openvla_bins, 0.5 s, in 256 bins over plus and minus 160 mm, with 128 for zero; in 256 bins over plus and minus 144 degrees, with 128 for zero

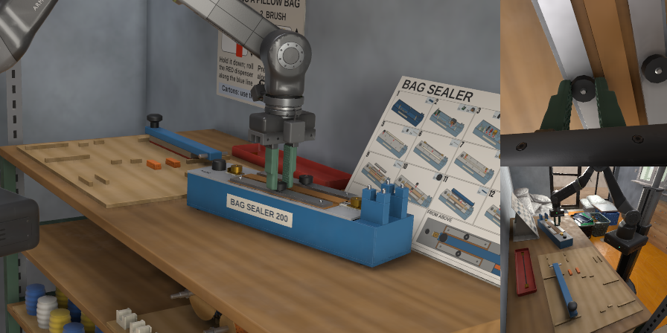R 52 26 1441, -4 97 24, 83 -10 55, 23. Base. Camera 461, 4 -97 -24

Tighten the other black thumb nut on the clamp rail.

129 128 129 128 132 129 0 128 128 128
